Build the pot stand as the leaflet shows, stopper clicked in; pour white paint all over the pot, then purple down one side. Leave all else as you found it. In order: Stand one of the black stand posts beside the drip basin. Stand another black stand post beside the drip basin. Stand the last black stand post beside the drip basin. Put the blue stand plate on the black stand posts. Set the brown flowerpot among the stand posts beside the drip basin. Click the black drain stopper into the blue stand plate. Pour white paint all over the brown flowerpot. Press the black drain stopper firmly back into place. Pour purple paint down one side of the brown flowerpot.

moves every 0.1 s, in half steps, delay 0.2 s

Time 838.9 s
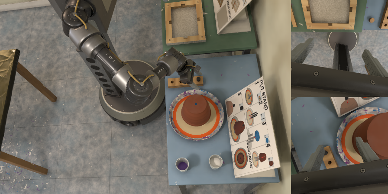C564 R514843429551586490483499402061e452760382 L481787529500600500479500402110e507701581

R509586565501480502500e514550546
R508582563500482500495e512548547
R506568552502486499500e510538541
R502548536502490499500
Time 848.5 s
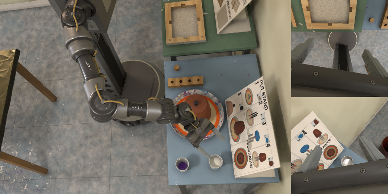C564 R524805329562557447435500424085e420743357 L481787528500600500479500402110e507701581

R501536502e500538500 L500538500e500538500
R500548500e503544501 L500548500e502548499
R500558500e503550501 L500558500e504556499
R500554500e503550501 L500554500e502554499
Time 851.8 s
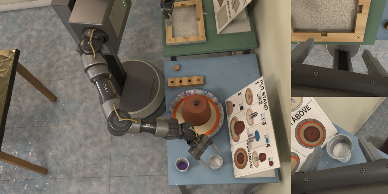C564 R527864328562557447435500424082e424797360 L481837528500600500479500402110e507751581

R515552490500500500497
R513540490
R510526492
hold
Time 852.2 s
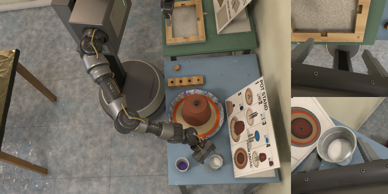C564 R530876325562558447435500424074e430804364 L481837528500600500479500402110e507751581

R500502500
hold
hold
R500500500500500500495
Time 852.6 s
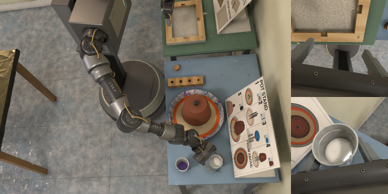C564 R531877325562558447435500424074e432805365 L481837528500600500479500402110e507751581

hold
hold
R500500500500500500495
hold
R500500500500500500495
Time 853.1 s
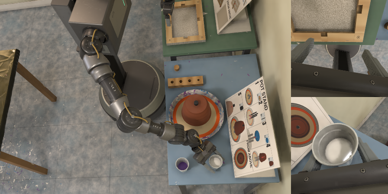C564 R531877325562558447435500424064e432805365 L481837528500600500479500402110e507751581

hold
R500498500500500500495
hold
R500498500500500500495
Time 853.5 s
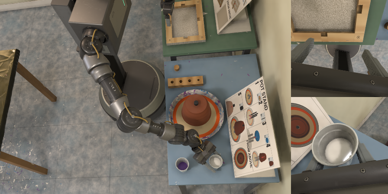C564 R531877325562558447435500424056e432805365 L481837528500600500479500402110e507751581

hold
hold
R499496503
R499480503500500500495
R500460504
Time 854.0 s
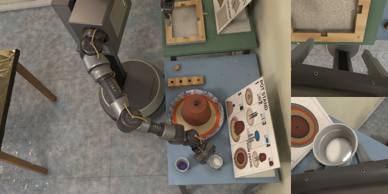C564 R531877325562558447435500424054e432805365 L481837528500600500479500402110e507751581

R497446520503496497500
R492440540507494495505
R488436561510490494500
R488430576515488494500
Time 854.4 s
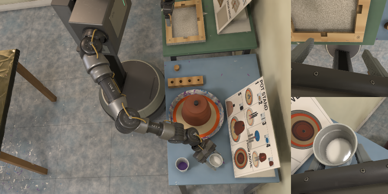C564 R530870327563558448436502423053e427800362 L481837528500600500479500402110e507751581

R486428583515486494500
R487426585516488491500
R487426585516488491500e468464485
R486424588516486491500
